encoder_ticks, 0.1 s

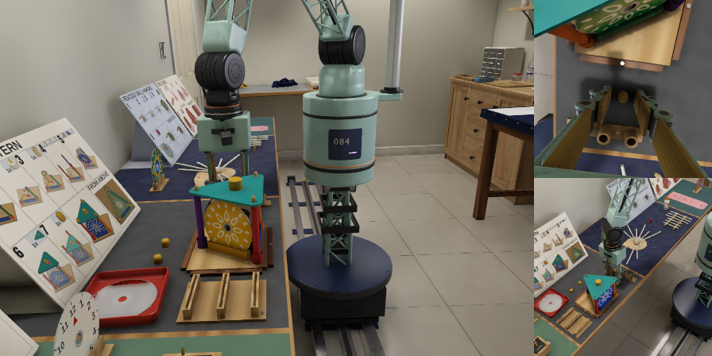R joints 32 48 111 0 21 -32, 645 -386 27, 0 0 -100, 0 -100 0, 44. Torso joints 162. Camera 1536 -278 429, -94 -1 -34, 0 100 -4
2413,2598,3306,2049,2289,1682,44,162

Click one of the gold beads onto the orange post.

2413,2598,3306,2049,2289,1682,4,162
